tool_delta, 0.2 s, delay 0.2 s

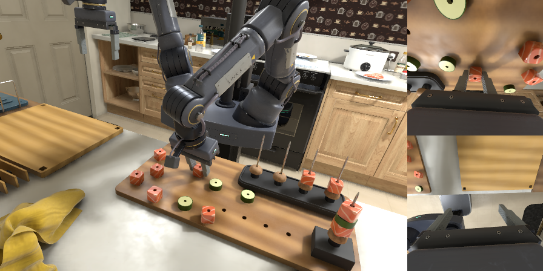R -311 160 801, 0 100 0, -94 0 34, 110. L 25 386 545, 21 91 35, -86 0 51, 31. Base. Camera 421, 4 46 88, 100 -9 0

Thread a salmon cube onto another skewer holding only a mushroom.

R500500500500500500500 L500500500500500500494
